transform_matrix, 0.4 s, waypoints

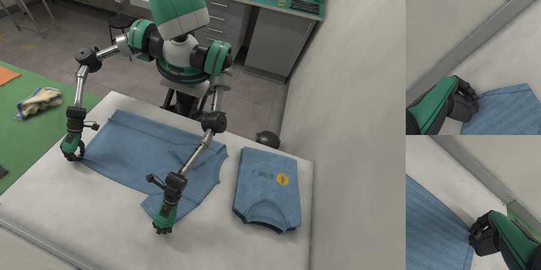R 639 -253 14, 2 -1 -100, 100 4 1, 0, tips 17 46 120, 21 61 124, 4 62 124, -13 60 121, -28 62 109. L 745 249 14, 2 0 -100, -100 0 -2, 4, tips 16 -41 121, 21 -58 123, 4 -61 124, -13 -58 122, -28 -61 109. Base. Camera 858 404 856, -56 -16 -81, -38 92 7
right matrix: -0.035 0.999 0.015 0.639 0.999 0.036 -0.006 -0.253 -0.007 0.015 -1.000 0.014; gripper: 0.000; thumb: 0.017 0.046 0.120; index: 0.021 0.061 0.124; middle: 0.004 0.062 0.124; ring: -0.013 0.060 0.121; little: -0.028 0.062 0.109
left matrix: -0.001 -1.000 0.016 0.745 -1.000 0.001 -0.005 0.249 0.005 -0.016 -1.000 0.014; gripper: 0.004; thumb: 0.016 -0.041 0.121; index: 0.021 -0.058 0.123; middle: 0.004 -0.061 0.124; ring: -0.013 -0.058 0.122; little: -0.028 -0.061 0.109
base: 0.000 0.000 0.000

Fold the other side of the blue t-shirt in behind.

right matrix: -0.035 0.999 0.010 0.635 0.999 0.035 -0.003 -0.253 -0.003 0.010 -1.000 0.009; thumb: 0.018 0.057 0.115; index: 0.021 0.050 0.121; middle: 0.004 0.057 0.122; ring: -0.013 0.057 0.121; little: -0.027 0.060 0.109
left matrix: 0.008 -1.000 0.008 0.741 -1.000 -0.008 -0.007 0.249 0.007 -0.008 -1.000 0.009; gripper: 0.000; thumb: 0.018 -0.056 0.115; index: 0.021 -0.048 0.121; middle: 0.004 -0.056 0.123; ring: -0.013 -0.057 0.122; little: -0.027 -0.058 0.109
base: -0.001 0.000 0.000
